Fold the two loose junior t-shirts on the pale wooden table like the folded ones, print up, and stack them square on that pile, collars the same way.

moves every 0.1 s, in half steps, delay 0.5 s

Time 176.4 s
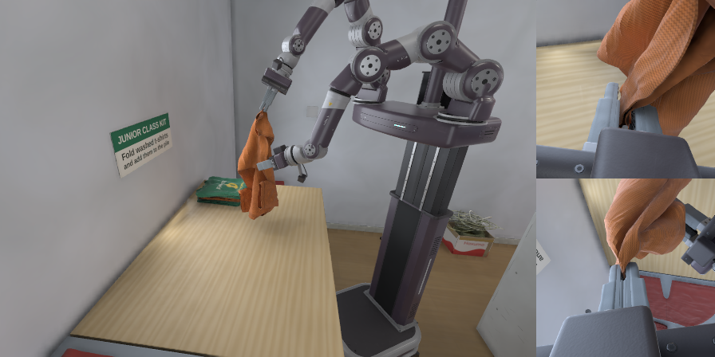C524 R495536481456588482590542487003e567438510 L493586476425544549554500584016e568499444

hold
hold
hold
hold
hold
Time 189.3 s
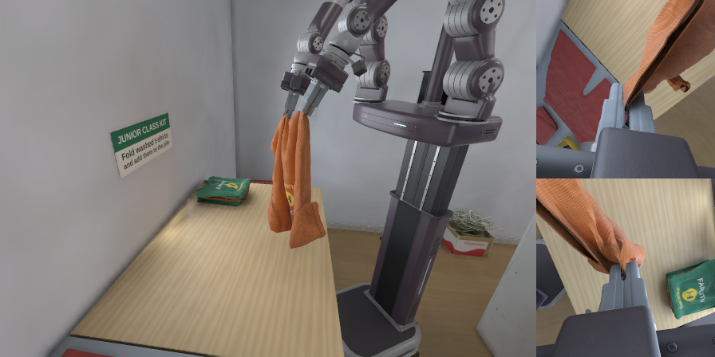C524 R514539463470593479406475524003e572437503 L522526422452588493581547535007e604435432

R477504478488510508500 L447452509498502525500
R483504481489508505500 L457460506499500522500
R487500486493506503500 L471470504500500515500
L486482504500500509500
R502498499
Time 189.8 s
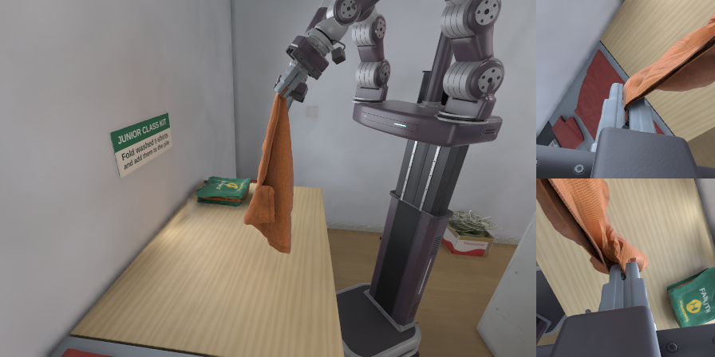C524 R507541457463589474410473535003e568440500 L506515424437577493571561534007e601436433

hold
hold
hold
R507506506496502502537
R515516513493506503540
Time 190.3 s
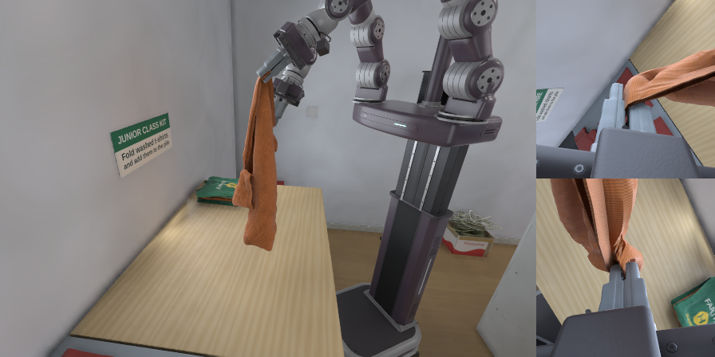C524 R502542453458585470414473543003e566442498 L495506425426566494561572533007e600437434

R523522522491508504540
R530524528491508504522
R533526529491510504500
R535530528491510504506
R536532526489508505500
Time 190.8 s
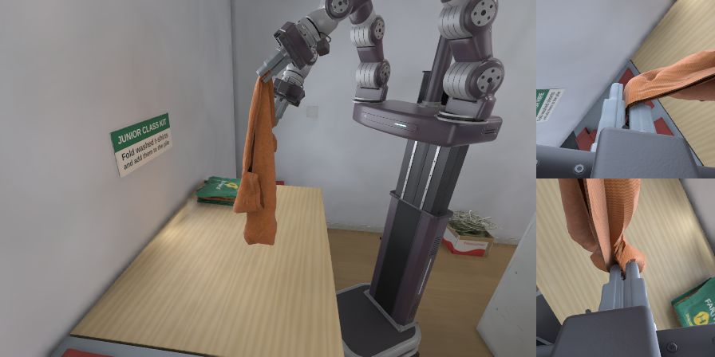C524 R503543453457585469414472544006e566442498 L495506425425566493561572533007e600437434

R534532522489508505506
R534534517488510503500
R534538511486510502506
R533540505484508503500
R530542499484508503505
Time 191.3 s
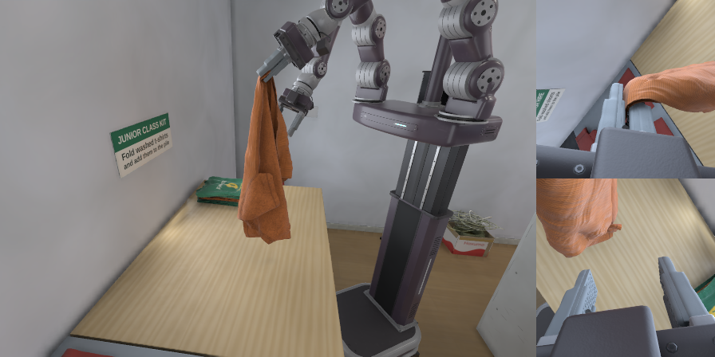C524 R510550460451580466419473553064e565443498 L495506425425566493561572533007e600437434

R527544497484508503500
R524544496484508503504
R524544496483508501500
R524544496483506501504
R524546494483506501500
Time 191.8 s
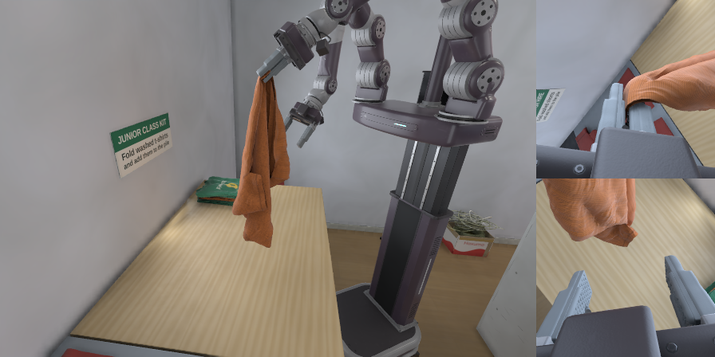C524 R518560463446574461425478562076e561450494 L495506425425566493561572533007e600437434

R524546494483506501504
R521546493482504499500
R520544491482504499500
R516536493485504500500
R511526495489502500500
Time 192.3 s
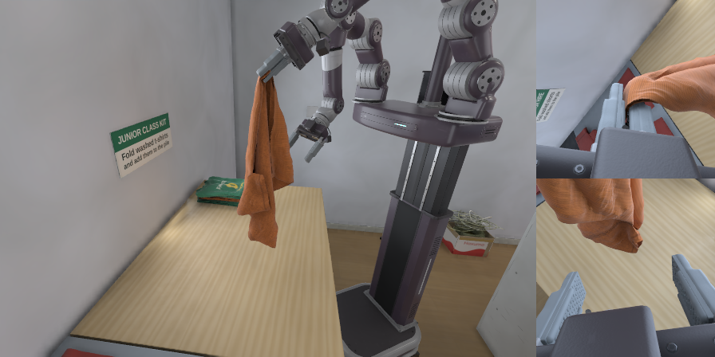C524 R524573462441567454430487571089e554466485 L495506425425566493561572533007e600437434

R508512499
R504502500
R503498501500500500500
R503498501
hold
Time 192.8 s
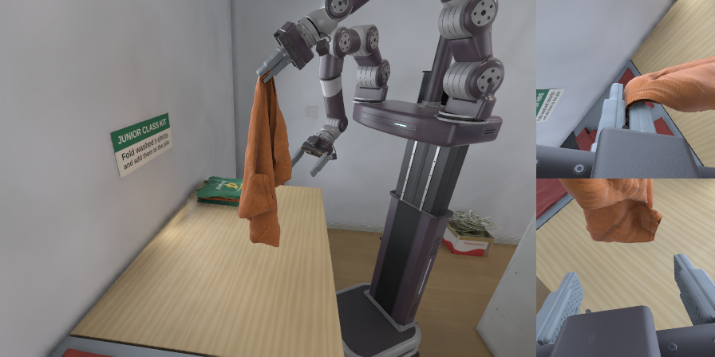C524 R529585460439559447434499575093e551485479 L495506425425566493561572533007e600437434

hold
hold
hold
hold
hold
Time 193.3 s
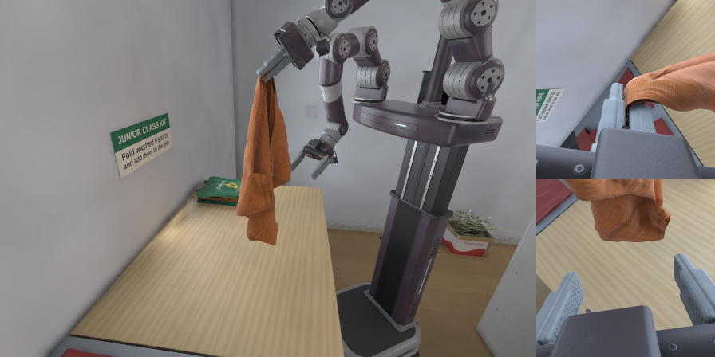C524 R530587459439558446434500575093e551488478 L495506425425566493561572533007e600437434

hold
hold
hold
hold
hold
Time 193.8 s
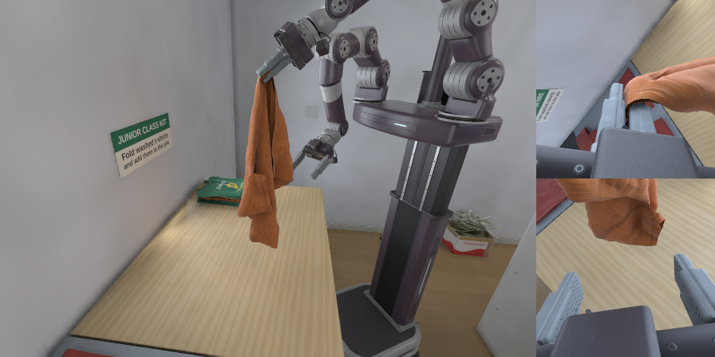C524 R530587459439558446434500575093e551488478 L495506425425566493561572533007e600437434

hold
hold
hold
hold
hold
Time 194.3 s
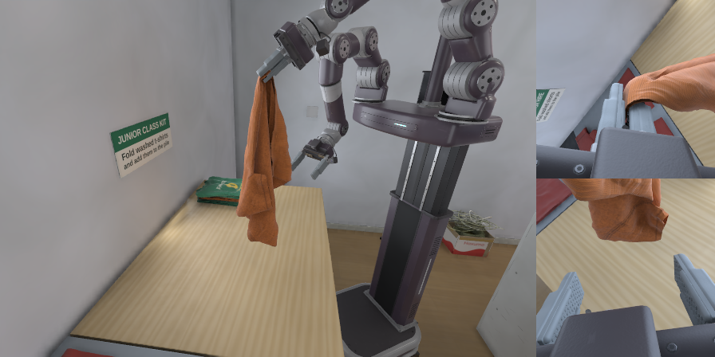C524 R530587459439558446434500575093e551488478 L495506425425566493561572533007e600437434

hold
hold
hold
hold
hold
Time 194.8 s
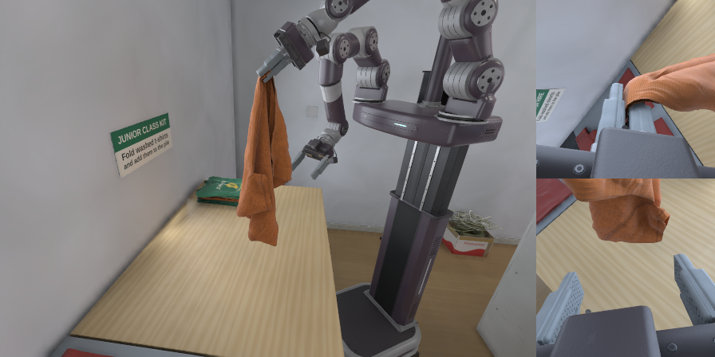C524 R530587459439558446434500575093e551488478 L495506425425566493561572533007e600437434

hold
hold
hold
hold
hold
hold
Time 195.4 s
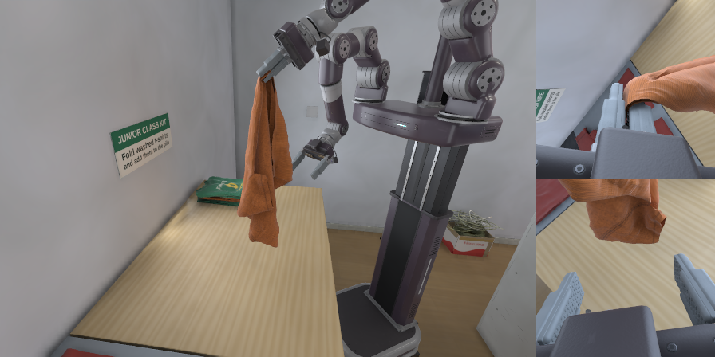C524 R530587459439558446434500575093e551488478 L495506425425566493561572533007e600437434

hold
L503498501504496500500
L503498501510492502500
L503498501516486502500
L503496501521482502500
L501496502521480502500
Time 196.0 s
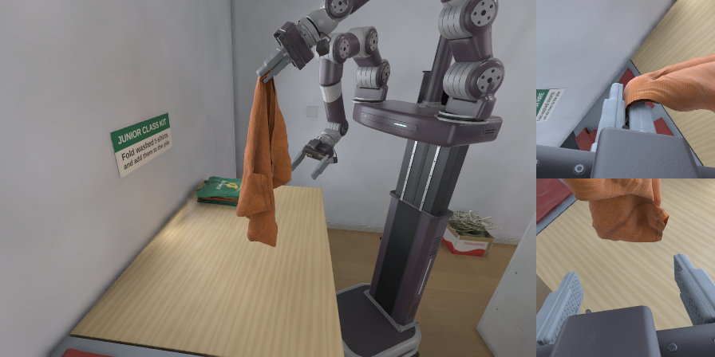C524 R530587459439558446434500575093e551488478 L495506425425566493561572533007e600437434

L500498500521480504500
L501500502521482504500
L501498502521482502500
L501498502522480501500
L500498500523480503500
